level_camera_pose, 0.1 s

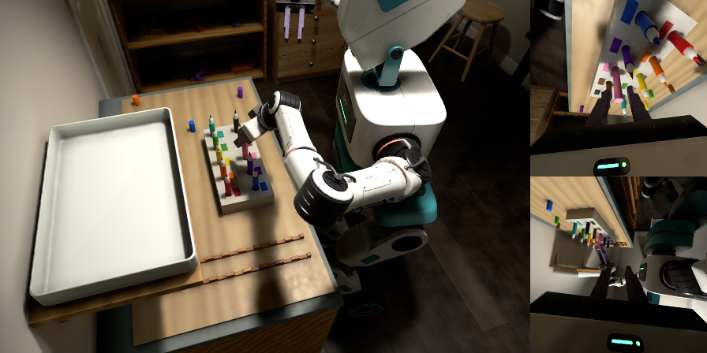R 94 659 1132, -8 37 -92, 100 0 -8, 31. L -58 786 793, -41 82 40, -70 0 -71, 40. Base. Camera 929, 0 77 64, 100 0 0
R523665533492537408600500492031 L486696448459582540430500429040 B500500500

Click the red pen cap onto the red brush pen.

hold
